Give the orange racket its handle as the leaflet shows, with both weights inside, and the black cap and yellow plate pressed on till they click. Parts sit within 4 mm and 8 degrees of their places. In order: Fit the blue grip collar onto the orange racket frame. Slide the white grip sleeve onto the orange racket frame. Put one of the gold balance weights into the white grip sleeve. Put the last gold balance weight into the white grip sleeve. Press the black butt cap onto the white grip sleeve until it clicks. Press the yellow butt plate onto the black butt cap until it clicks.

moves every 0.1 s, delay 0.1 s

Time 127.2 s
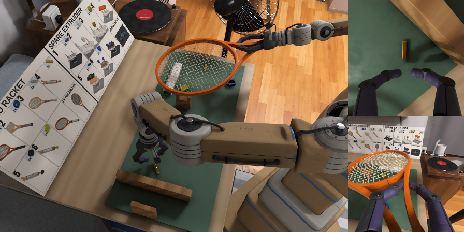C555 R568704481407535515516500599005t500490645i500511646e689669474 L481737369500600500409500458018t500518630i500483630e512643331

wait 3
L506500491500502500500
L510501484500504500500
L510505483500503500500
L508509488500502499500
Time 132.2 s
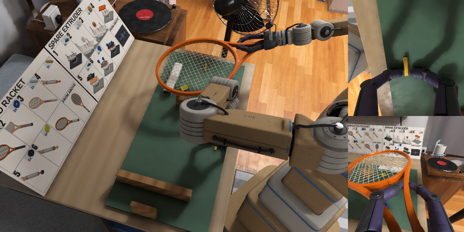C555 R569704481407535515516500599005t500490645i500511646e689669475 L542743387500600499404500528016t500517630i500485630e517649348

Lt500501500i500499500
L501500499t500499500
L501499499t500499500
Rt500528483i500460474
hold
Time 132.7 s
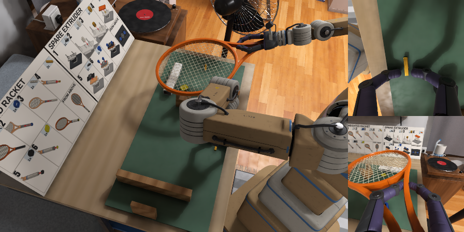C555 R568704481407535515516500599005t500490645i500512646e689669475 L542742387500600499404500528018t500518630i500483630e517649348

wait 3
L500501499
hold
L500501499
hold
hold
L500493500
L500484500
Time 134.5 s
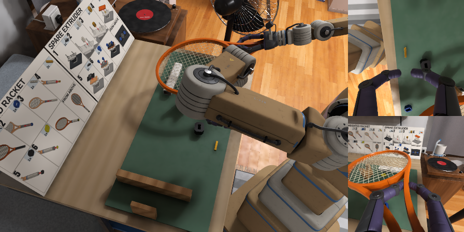C555 R568704481407535515516500599005t500490645i500512646e689668474 L542710387500600500404500528018t500518630i500483630e516621347

L501471500e507470495
L501484499
L500493499
hold
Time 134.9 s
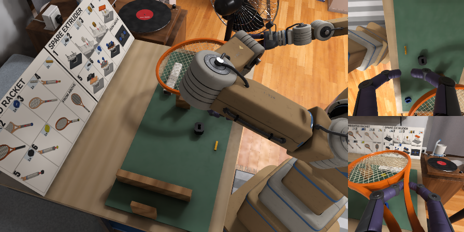C555 R569703481407535515516500599005t500490645i500512646e689668474 L542700387500600500404500528018t500518630i500483630e518609344

hold
hold
B500500501
B501499507
B503498519
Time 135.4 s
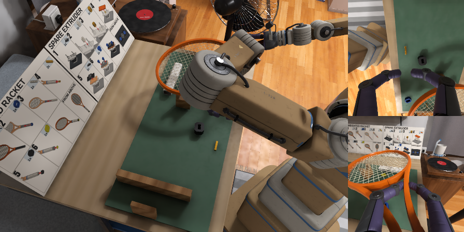C555 R568704481407535514515500599005t500490645i500512646e688668475 L542699387500600499404500528018t500518630i500483630e518609343

L501501500 B505496532
B508494545
B510493557
B511492566
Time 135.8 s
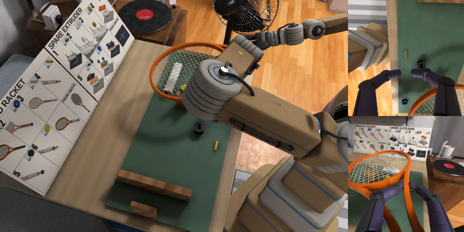C555 R558703477406535507507500600005t500490645i500512646e679668481 L540699381500600499402500520018t500518630i500483630e520609336

B512491572
B513491576
B513491578
B513491577
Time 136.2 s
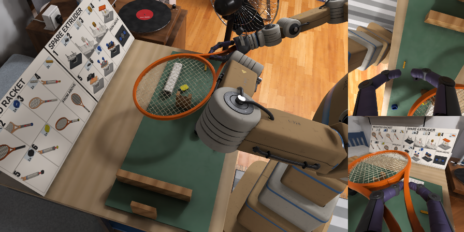C555 R536704464407535488487500599005t500490645i500512646e654668492 L538699366500600499400500499018t500518630i500483630e527609318

B512491571
B510492564
B509493555
B507495543
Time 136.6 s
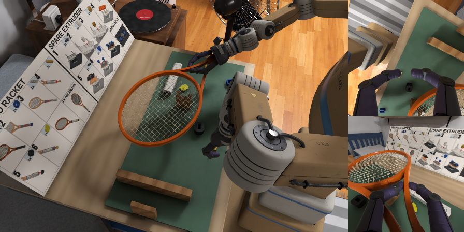C555 R517704446412535468466500594005t500490645i500512646e626668498 L538699350500600500402500478018t500518630i500483630e538609302

B505496531
B503498516
hold
hold
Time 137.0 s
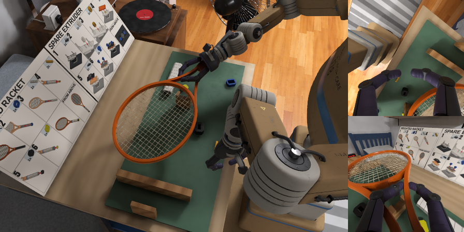C555 R509704436415535460457500590005t500490645i500512646e613668498 L540699343500600500405500469018t500518630i500483630e544609295

B500500500
hold
hold
hold
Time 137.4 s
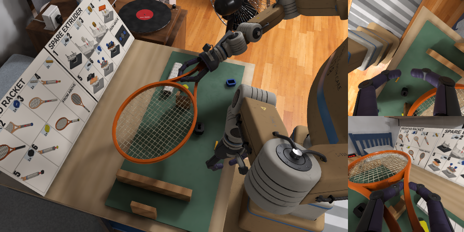C555 R509704436415535460457500590005t500490645i500512646e613668498 L540699343500600500405500469018t500518630i500483630e544609295

hold
R498500491499496501500
R494501482499492501500
R489503474499488501500
R485506472499485500500
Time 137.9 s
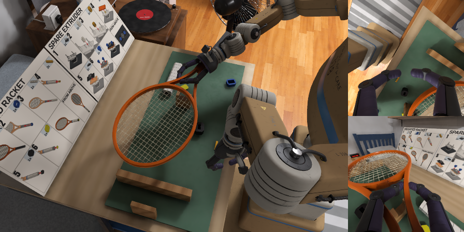C555 R508704433417534455452500588005t500490645i500512646e611669496 L540699343500600499405500469018t500518630i500483630e544609295

R483508470499484500500
R484509471499485500500
R487510476500488500500
R492513483501492499500
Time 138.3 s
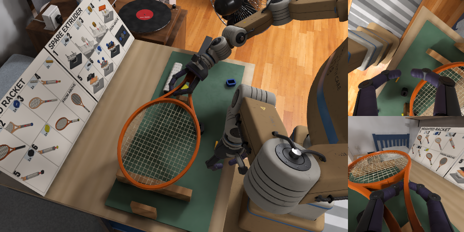C555 R501707420429534438434500575005t500490645i500512646e600668486 L540699343500600499405500469018t500518630i500483630e544609295

R496515490501496498500
R499517495502499497500
R500516498503500496500
R501515499504500495500
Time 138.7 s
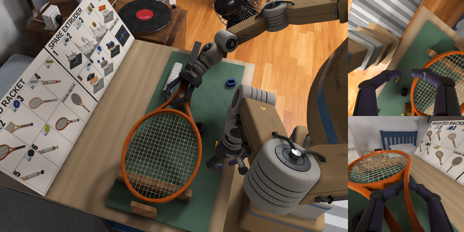C555 R498713415435537434428500570005t500490645i500512646e595667478 L540699343500600500405500469018t500518630i500483630e544609295

R501513500506500494500
R501511500506500494500
R501506500504501496500
hold
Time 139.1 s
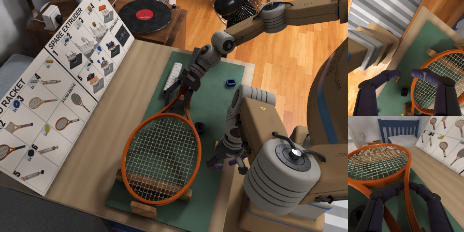C555 R498719414439547437428500570005t500490645i500512646e592666474 L540699343500600500405500469018t500518630i500483630e544609295

hold
R501500501500500500500
hold
R502500501501500500500
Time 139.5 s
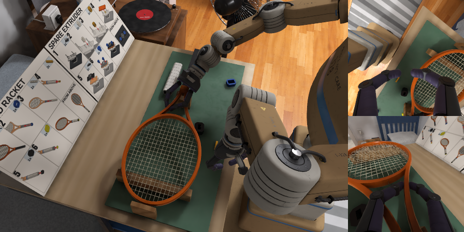C555 R498720414439549438429501570005t500490645i500512646e592665474 L540699343500600500405500469018t500518630i500483630e544609295

R502500500
hold
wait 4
R501501500
R501502499
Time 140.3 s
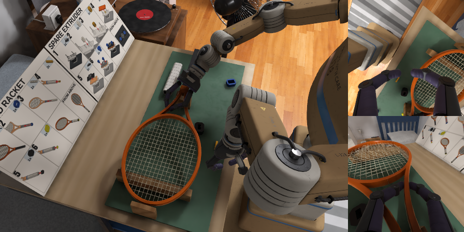C555 R498720414439550438429500570005t500490645i500512646e591665474 L540699343500600500405500469018t500518630i500483630e544609295

hold
R502501499
R502504499
R502507500
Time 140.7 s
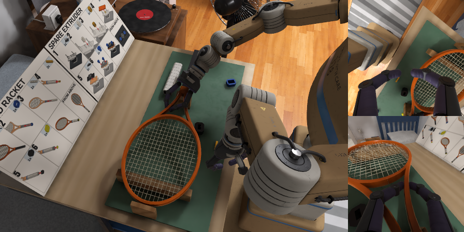C555 R498720414439550438429500570005t500490645i500512646e591665473 L540699343500600500405500469018t500518630i500483630e544609295

R502509500
R501509500
R501509500
R501509501
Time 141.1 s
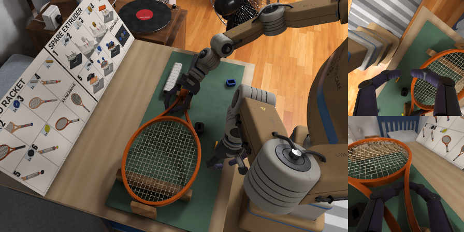C555 R498724414439550438429500570005t500490645i500512646e591667471 L540699343500600500405500469018t500518630i500483630e544609295

R502506500
R502502500
hold
hold
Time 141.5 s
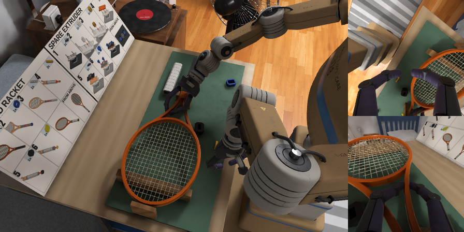C555 R498726414439550438429500570005t500490645i500512646e591668470 L540699343500600500405500469018t500518630i500483630e544609295

hold
hold
R502501501
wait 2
Rt500515493i500477489
Rt500499500i500499500
Rt500498500i500502500
Rt500496500i500504500
Rt500492500i500508500
Rt500490500i500508500
